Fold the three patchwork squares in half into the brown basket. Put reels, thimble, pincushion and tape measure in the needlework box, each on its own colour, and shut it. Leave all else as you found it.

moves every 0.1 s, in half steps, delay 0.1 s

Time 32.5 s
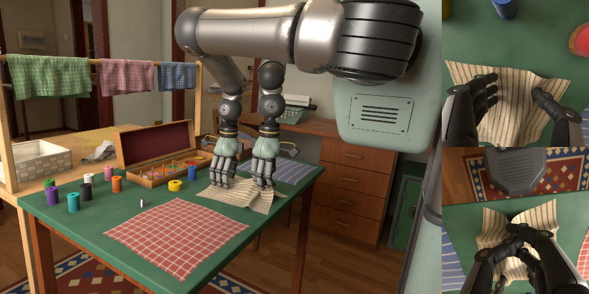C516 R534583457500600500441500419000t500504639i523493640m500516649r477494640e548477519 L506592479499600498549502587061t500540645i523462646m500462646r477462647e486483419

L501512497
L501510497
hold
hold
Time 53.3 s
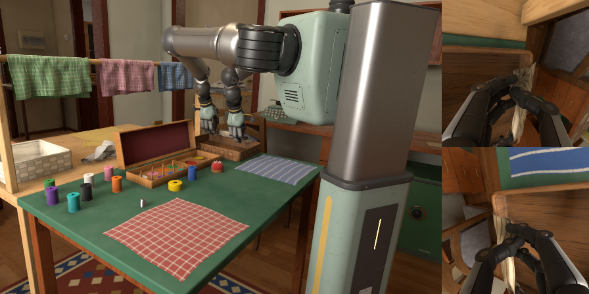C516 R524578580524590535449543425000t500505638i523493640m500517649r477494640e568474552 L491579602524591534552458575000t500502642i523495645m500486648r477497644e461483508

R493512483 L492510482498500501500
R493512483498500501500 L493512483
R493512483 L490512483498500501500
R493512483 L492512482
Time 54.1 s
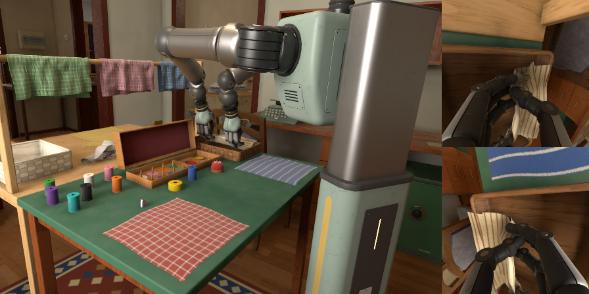C516 R520583573523592533448540424000t500505638i523493640m500517649r477494640e565478550 L487584595523592532552460575000t500502642i523495645m500486648r477497644e457484504

R494514485492500507500 L493512488492500507500
R494516485491500508500 L494514485490500506500
R495516487490500506500 L495514487490500506500
R496512489491500505500 L496514489492498507500
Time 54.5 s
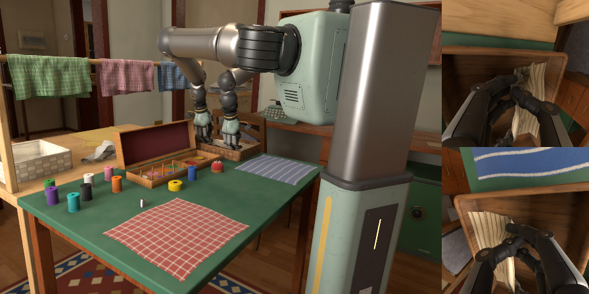C516 R517586569518594528447534422000t500505638i523493640m500517649r477494640e566479551 L485586592519595526554467578000t500502642i523495645m500486648r477497644e458484506

R498508492494500506500 L498510492494500506500
R501506495 L499506494497500502500
L501502497
hold
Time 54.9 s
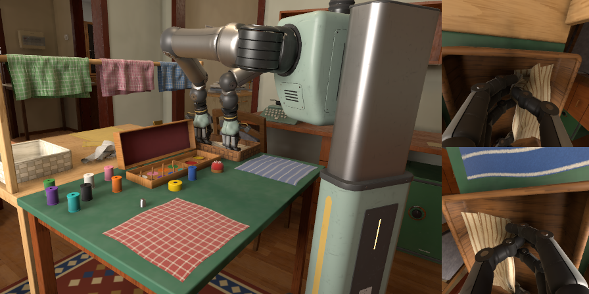C516 R516588568515596524446528421000t500505638i523493640m500517649r477494640e568480553 L483589590516596522555473579000t500502642i523495645m500486648r477497644e460484508

hold
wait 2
L504500500
hold
L504500500
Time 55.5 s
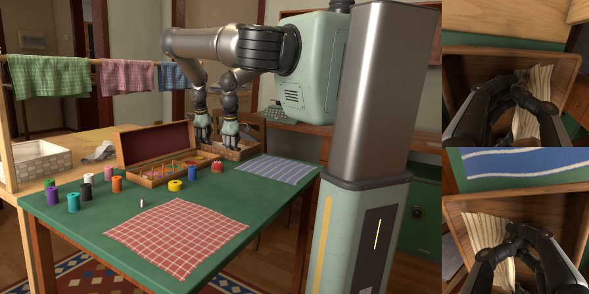C516 R516588568515596524446528421000t500505638i523493640m500517649r477494640e568480553 L484589590516596522555473579000t500502642i523495645m500486648r477497644e460484508

hold
hold
R502504496497500502500 L501500497498500501500
R500504493495500503500 L499502494496500505500
R498504489493500504500 L496504493492500507500
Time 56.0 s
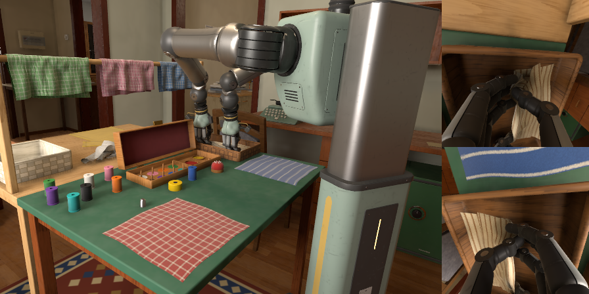C516 R516588568514596522445527421000t500505638i523493640m500517649r477494640e568480554 L483589590516597521555474580000t500502642i523495645m500486648r477497644e460484508

R498504489490500506500 L495504491490500506500
R498506489491500508500 L495504491490500506500
R497506488491500508500r500499500 L495502491491500508500
R499506487491500505500 L498502492492500507500
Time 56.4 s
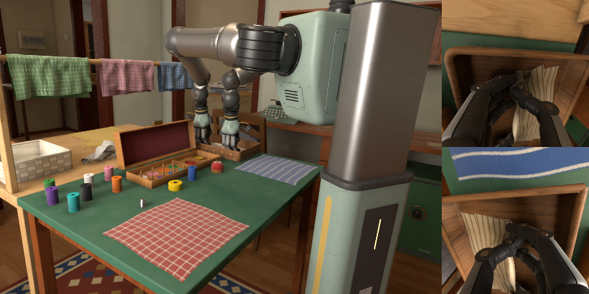C516 R515589566510598516444519419000t500505638i523493640m500516649r477494640e571480556 L482589588511598514556482581000t500502642i523495645m500486648r477497644e464483511

R499506491493500504500 L496502493494500506500
hold
R502506496
hold
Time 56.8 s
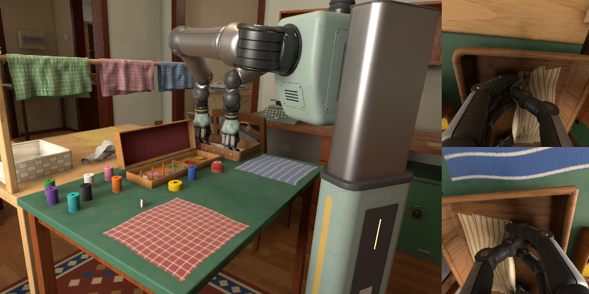C516 R515589565508599513444515418000t500505638i523493640m500516649r477494641e573481558 L481589587508599511556487581000t500502642i523495645m500486648r477497644e466482513

hold
Rt500510493i500501501m500479492r500499500 L503502501t500493497i500502499
R504506500498500501500t500501500i500506504m500482494r500505503 Lt500499500i500499500m500509497r500498501
R505506501t500487505i500515506m500492497r500514505 L504500502498500501500t500510502i500493501m500502498r500491502
R506506503498500501500t500486507i500513506m500492498r500513505 L506500503t500509503i500495502m500504499r500494502
R507506505498500501500t500481507i500512503m500494497r500514503 L507500505498500501500t500513502i500493501m500500499r500492501
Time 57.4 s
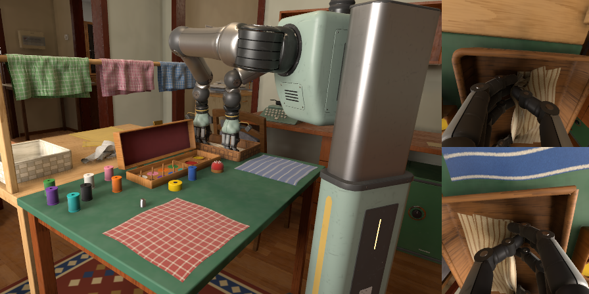C516 R515589565507599512444514418000t500503639i523499643m500516649r477499643e573481559 L481589587508599510556487582000t500504643i523493645m500487647r477494645e467482514

R508504507498500501500t500485505i500505501m500493497r500506501 L507500505497500502500t500506502i500497501m500500501r500497501
R507500505497500502500t500487502i500506500m500499498r500506500 L507500505t500506500i500495500m500496500r500495500
R506498503498500504500t500497500i500502500m500501500r500501500 L506500503497500502500t500502500i500498500m500498500r500498500
R505498504498500504500t500498500i500505501m500506501r500504501 L506498503497500502500t500505500i500495500m500495500r500495500
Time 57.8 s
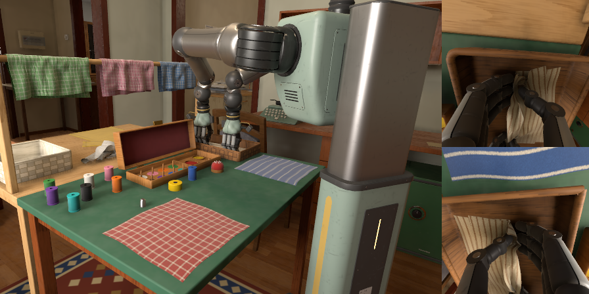C516 R516589566506599510444512418006t500485646i523510646m500509646r477511646e575481560 L482589589507599509556489582009t500514645i523487646m500487647r477488646e469482516

R505496504497500502500t500501499i500503500m500505501 L506496503498500504500t500502500i500498500m500498500r500498500
R506490506497500502500t500497499i500506500m500507500r500506500 L505492504496500505500t500505500i500496500m500496500r500495500
R506484506495500503500t500500499i500501500m500502500r500501500 L505484504495500503500t500502500i500499500m500499500r500498500
R507478505495500503500t500497500i500504500m500504500r500504500 L506476503495500503500t500505500i500496500m500496500r500495500
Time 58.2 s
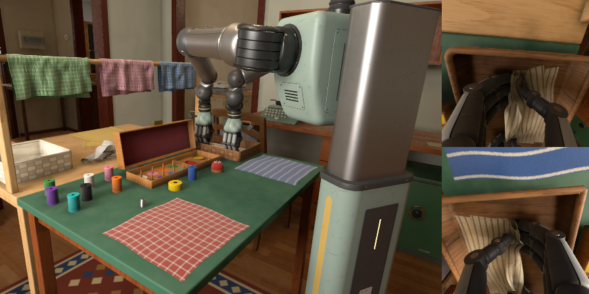C516 R516588567504600507444509418013t500483645i523514646m500515646r477515647e578480562 L483588590505600506557493582017t500518645i523483646m500484647r477484646e473482518

R507474505496500505500t500494500i500506500m500506500r500506500 L506472503496500505500t500507500i500493500m500493500r500493500
R505472504496500505500t500490500i500509500m500509500r500509500 L506472503496500505500t500510500i500490500m500490500r500490500
R505474504495500503500t500489500i500510500m500510500r500510500 L506476503
R506478503 L505478504497500502500
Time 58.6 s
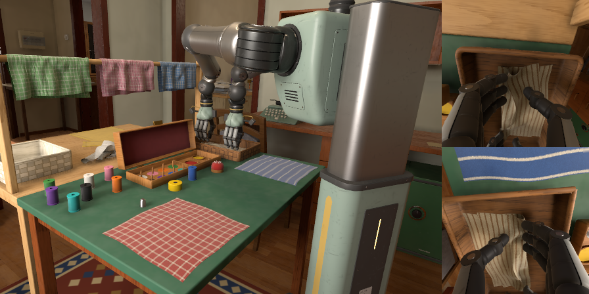C516 R517582568501600504444504417025t500478645i523521646m500521646r477521647e582477565 L484583591502600502557497582030t500525645i523477646m500477647r477476646e477479520

R505478504498500501500 L504476502497500502500
R505476504498500501500t500498500 L505476501
R506476503498500501500 L505476501498500501500
R505482501498500501500 L505482501498500501500
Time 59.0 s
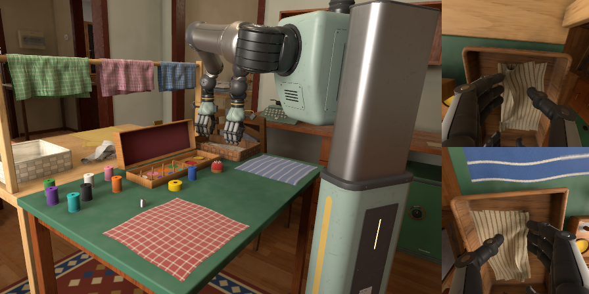C516 R518577569501600502444502417039t500471645i523527646m500528646r477528647e585474566 L484577592501600500557499582039t500530645i523472646m500472647r477472646e479476521

R503488501 L503488501
L502494499
R502500499
hold
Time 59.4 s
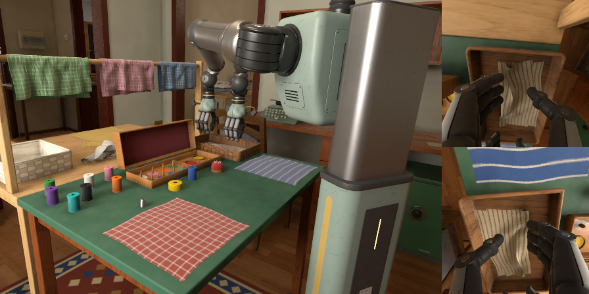C516 R518574570500600501444501417040t500470645i523528646m500528646r477528647e586472566 L485574593501600500557500582040t500530645i523472646m500472647r477472646e481475522

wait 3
L502502496
L501502495
hold
hold
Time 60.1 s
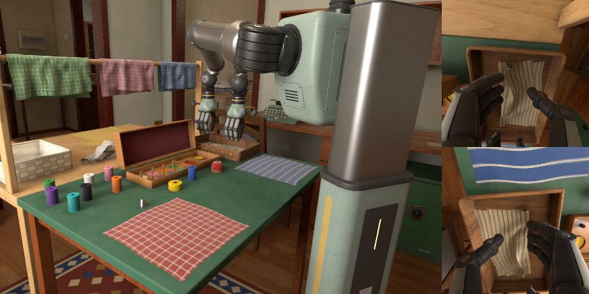C516 R518574570500600501444501417040t500470645i523528646m500528646r477528647e586472566 L485574592501600500557500582040t500530645i523472646m500472647r477472646e481475522

hold
R504506502498500504500r500499500 L503506501497500502500t500497500i500502500m500502500r500503500
R508512507496500505500t500506499i500497500m500497500r500497499 L505512504494500506500r500502500
R513518511491500505500t500501500i500499500m500499500r500498500 L505518509492500507500t500499500i500501500r500501500
R516520512490500506500t500504500i500496500m500496500r500495500 L506520510491500508500t500497500i500504500m500504500r500503500
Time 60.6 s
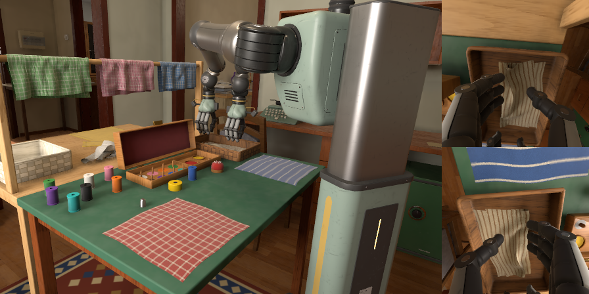C516 R519575570498600499444498417038t500471645i523527646m500528646r477527647e588473568 L485576593499600497557503582037t500528645i523473646m500473647r477473646e484476524

R514522513491500508500t500504500i500495500m500495500 L504524507490500506500t500495500i500505500m500505500r500505500
R513522511492500507500t500506500i500494500m500494500r500495500 L504522507491500505500t500494500i500506500m500505500r500506500
R512522509494500506500m500495500r500495500 L503522505494500506500t500495500i500505500m500505500
R508520507495500503500t500504500i500495500m500495500r500495500 L504520502496500505500t500495500i500505500m500505500r500505500
